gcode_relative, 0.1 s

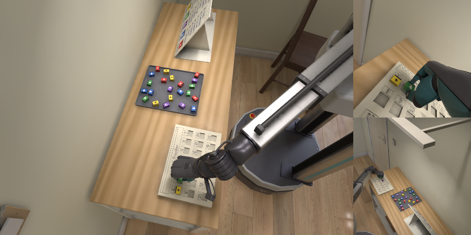R 532 583 50, 0 -1 -100, 99 10 0, 0, tips 16 36 121, 15 66 122, 7 33 70, -8 28 64, -17 31 56. Base. Camera 496 779 855, 14 -47 -87, -95 -31 1

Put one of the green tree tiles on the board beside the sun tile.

G4 P0
